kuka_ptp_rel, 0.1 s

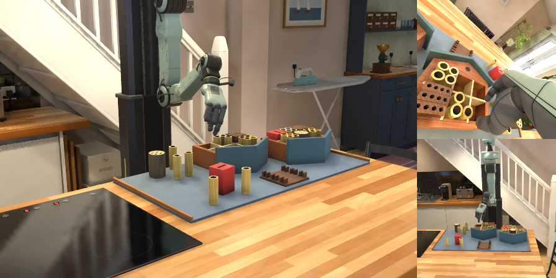R joints 9 -8 133 -21 -92 10, 452 -125 1072, -10 -17 -98, 87 -49 0, 25, tips 19 26 149, 20 87 150, 8 52 90, -13 48 79. Torso joints 831. Base. Camera 1712 -1405 1494, -69 68 -25, 71 71 0

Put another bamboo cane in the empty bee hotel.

PTP_REL {A1 4.58, A2 0.83, A3 -0.76, A4 4.52, A5 1.42, A6 -6.14}
GRIP(26.3)
